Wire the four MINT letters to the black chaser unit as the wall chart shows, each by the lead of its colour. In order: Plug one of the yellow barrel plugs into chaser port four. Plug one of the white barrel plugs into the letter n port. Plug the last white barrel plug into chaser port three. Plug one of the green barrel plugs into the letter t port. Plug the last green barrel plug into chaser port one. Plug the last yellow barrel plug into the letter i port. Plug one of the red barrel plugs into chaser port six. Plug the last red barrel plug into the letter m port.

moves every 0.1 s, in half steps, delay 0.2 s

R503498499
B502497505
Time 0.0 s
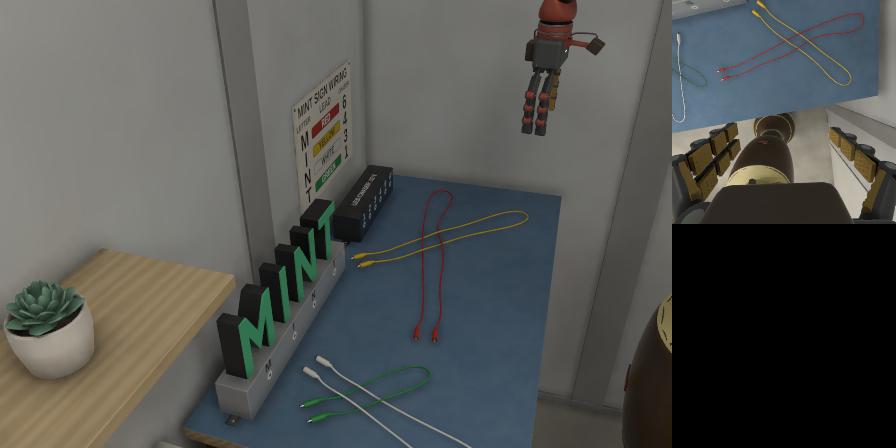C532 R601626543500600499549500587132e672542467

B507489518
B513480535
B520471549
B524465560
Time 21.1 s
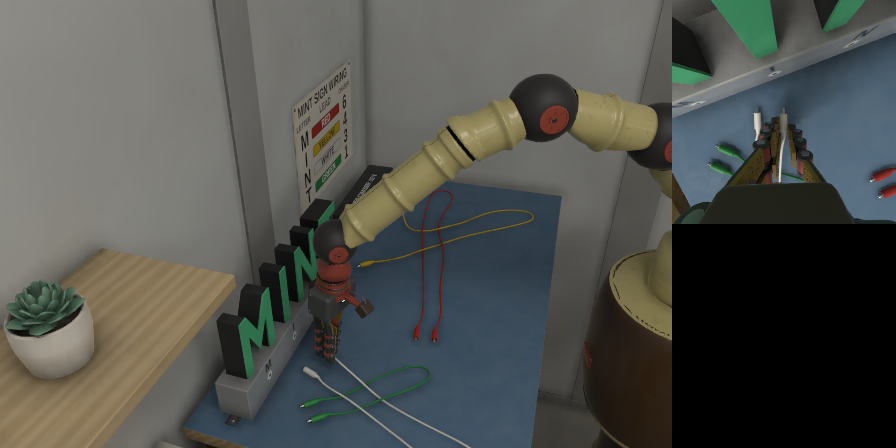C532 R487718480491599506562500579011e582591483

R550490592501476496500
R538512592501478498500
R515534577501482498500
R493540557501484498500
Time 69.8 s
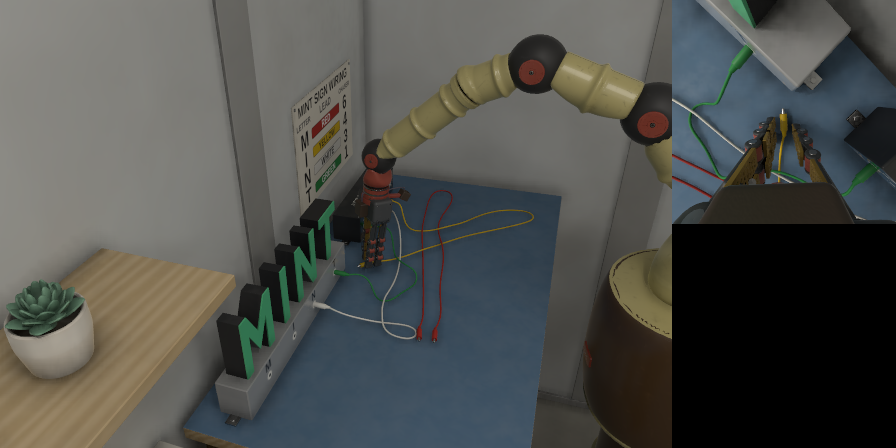C532 R512724567491599495459500591023e593590531

R501500496500500500477
hold
hold
hold
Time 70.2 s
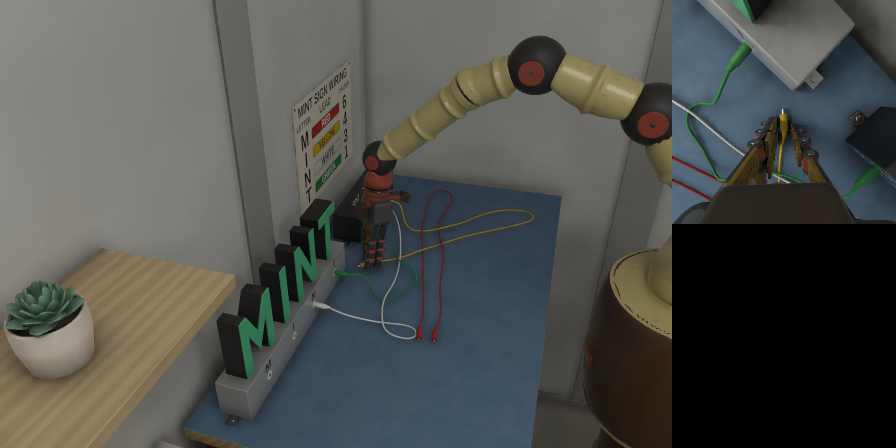C532 R512725567491599496459500591022e593591531

hold
hold
hold
hold
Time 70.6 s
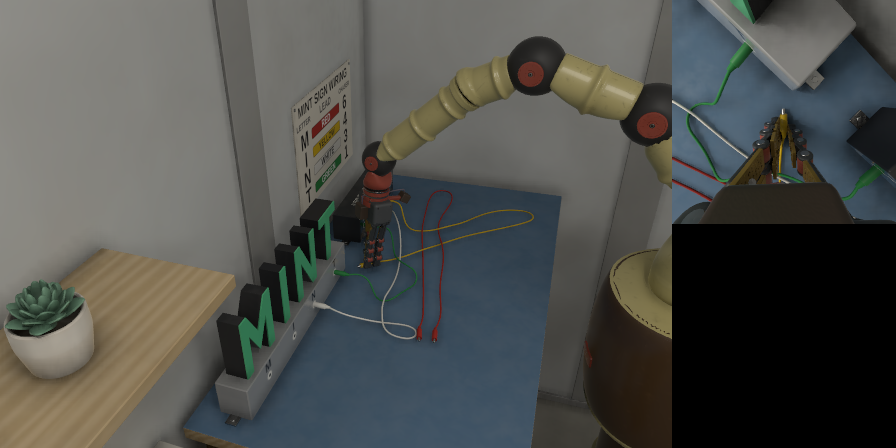C532 R512725567491599495459500591011e593591531

hold
hold
hold
hold
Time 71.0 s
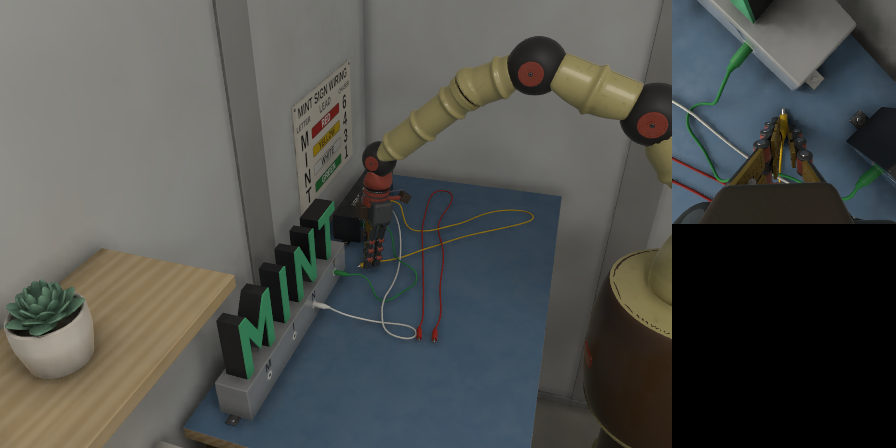C532 R512725567491599495459500591010e593591531

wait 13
R504482491
R504464478502504501500
R501442460502510501500
R501432442500514500500
R496430428500518500500
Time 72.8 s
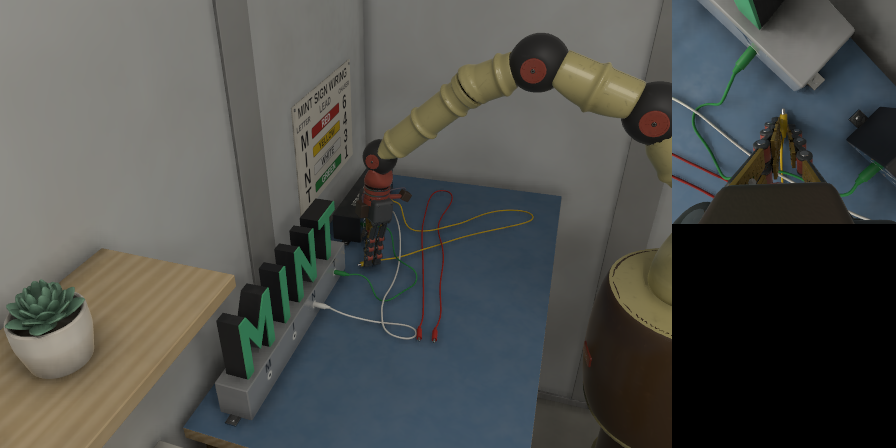C532 R512722565490599496460500592010e594588529

R490438415498522499500
R483450406499524497500
R480462402499524497500
R477474399500524500500
